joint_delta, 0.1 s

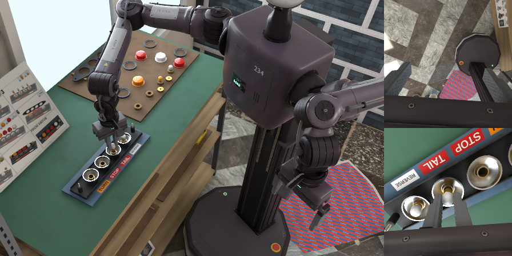R joints 87 56 -106 97 -71 -4 42, 468 -290 73, 0 0 -100, 100 -1 0, 16. L joints 14 139 2 120 -77 50 120, 340 383 409, 0 0 -100, 0 -100 0, 110. Torso joints 825. Base. Camera 889 632 1247, -44 -51 -74, -79 61 5

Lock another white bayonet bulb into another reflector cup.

R497498499497503499499492
